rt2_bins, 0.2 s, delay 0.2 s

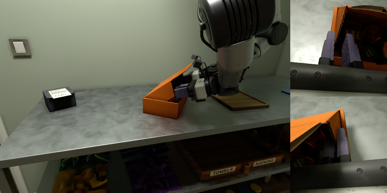R 214 -26 105, 82 49 -31, 51 -86 -2, 2. L 66 137 118, 80 50 -31, 54 -84 2, 17. Base. Camera -359 606 347, 76 -54 -37, -58 -81 0

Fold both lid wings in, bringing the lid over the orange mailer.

0 128 128 128 128 128 128 255 120 150 133 133 158 99 228 128 128 128
